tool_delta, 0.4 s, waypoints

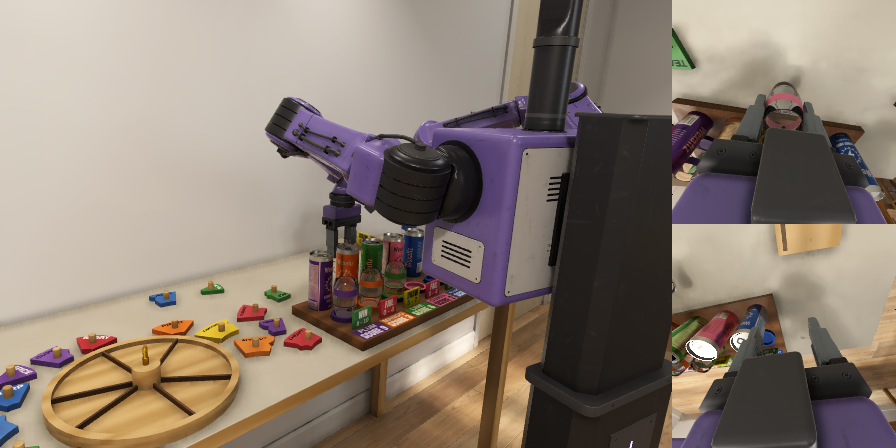R 254 294 1303, 0 100 0, 73 0 69, 66. L 26 376 1201, 0 100 0, 72 0 69, 51. Base. Camera 466, 1 25 97, 100 -4 0

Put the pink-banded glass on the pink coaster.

R500500500 L495502393500500500494
